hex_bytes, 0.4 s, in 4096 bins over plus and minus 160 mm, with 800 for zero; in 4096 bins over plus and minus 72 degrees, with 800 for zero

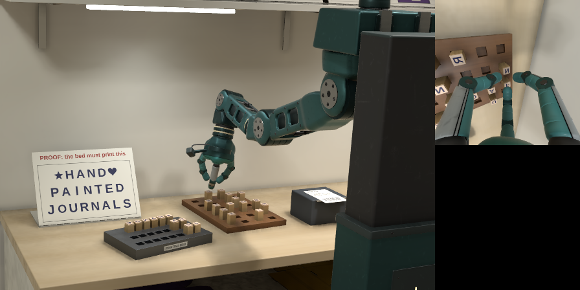R 13 567 2052, -13 90 42, 10 -41 91, 25, tips 0 -21 153, 18 10 153, -18 10 153. Base. Camera 649, 1 22 98, 100 -5 0

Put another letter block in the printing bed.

5F276A7488F16B0C74D4E800800800800800800800800800800800800
